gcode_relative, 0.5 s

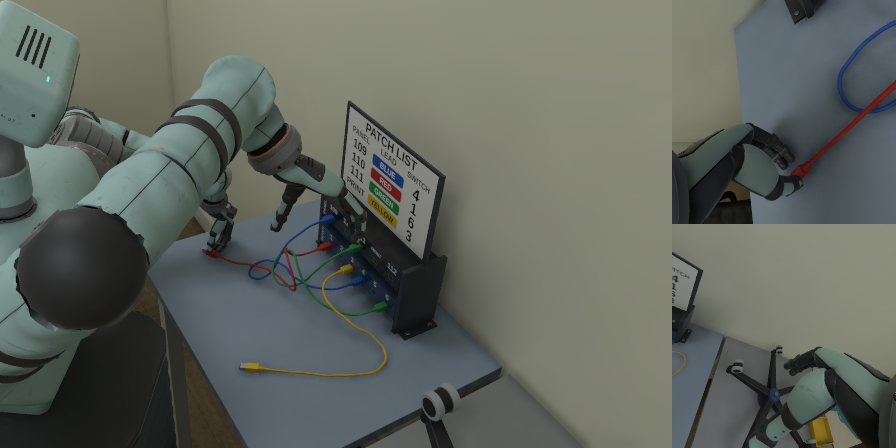R 405 -1 1309, 0 0 -100, 100 0 0, 81, tips 13 -10 103, 18 89 104, 3 90 105. L 155 550 797, -26 -40 -88, -37 -80 47, 16, tips 13 -24 104, 20 -53 105, 5 -54 105. Base. Camera 420 -664 1824, 1 80 -61, 100 4 8

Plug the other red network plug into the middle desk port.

T2 G91 G1 X-3.3 Y-7.1 Z-0.4 A0.0 B0.0 C0.0 S15.9
